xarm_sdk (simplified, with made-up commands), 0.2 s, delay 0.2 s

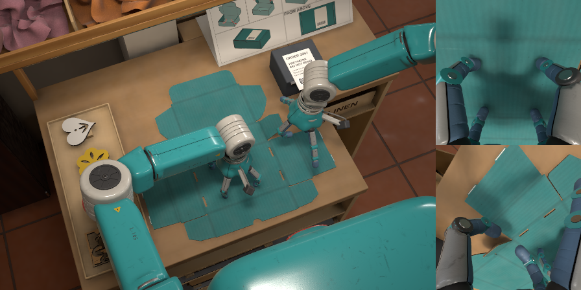R 440 -126 70, 0 11 -99, -1 99 11, 30, tips 0 -22 111, 96 0 108, 0 22 111, -96 0 108. L 410 50 14, 1 -1 -100, -73 68 -1, 97, tips 0 57 123, 56 0 123, 0 -54 123, -59 0 123. Base. Camera -56 225 1168, 43 -13 -89, -33 -94 -2
right.set_servo_cartesian([439.5, -125.7, 70.5, 173.7, -0.1, -179.4])
right.set_gripper_position(205)
right.move_thumb(0.0, -21.5, 111.3)
right.move_index(96.2, 0.0, 108.3)
right.move_middle(0.0, 22.3, 111.5)
right.move_ring(-96.4, 0.0, 108.4)
left.set_servo_cartesian([409.6, 49.8, 14.3, -179.5, 0.0, -133.0])
left.set_gripper_position(653)
left.move_thumb(0.0, 56.6, 123.0)
left.move_index(55.9, 0.0, 122.6)
left.move_middle(0.0, -53.6, 123.0)
left.move_ring(-59.1, 0.0, 122.9)
base.move(0.0, 0.0, 0.0)

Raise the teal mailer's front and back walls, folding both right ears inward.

right.set_servo_cartesian([367.2, -125.4, 46.3, 176.9, 0.1, -179.9])
right.set_gripper_position(200)
right.move_index(96.5, 0.0, 108.0)
right.move_middle(0.0, 22.1, 111.4)
right.move_ring(-96.4, 0.0, 108.6)
left.set_servo_cartesian([409.0, 51.8, 0.2, -179.6, -0.5, -133.0])
left.set_gripper_position(676)
left.move_thumb(0.0, 57.4, 123.3)
left.move_index(56.7, 0.0, 123.1)
left.move_middle(0.0, -56.5, 123.3)
left.move_ring(-57.0, 0.0, 123.8)
